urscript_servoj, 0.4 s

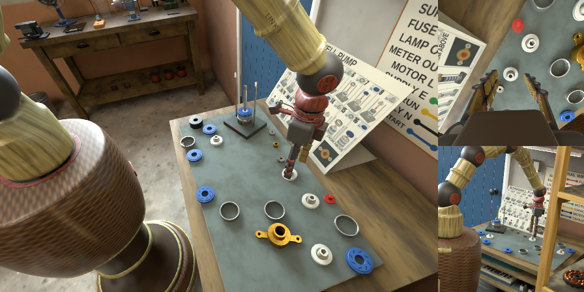R joints 33 35 27 76 0 41 39, 586 -356 69, 1 0 -100, -95 -31 -1, 65. Torso joints 299. Base. Camera 218 -561 555, 36 59 -72, 81 -58 -8
servoj([0.5730, 0.6120, 0.4750, 1.3245, 0.0072, 0.7184, 0.6720])
rq_move(129)
set_torso([0.299])
set_base([0.000, 0.000, 0.0000])

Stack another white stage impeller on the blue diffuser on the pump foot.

servoj([0.5720, 0.6141, 0.4770, 1.3251, 0.0075, 0.7153, 0.6551])
rq_move(197)
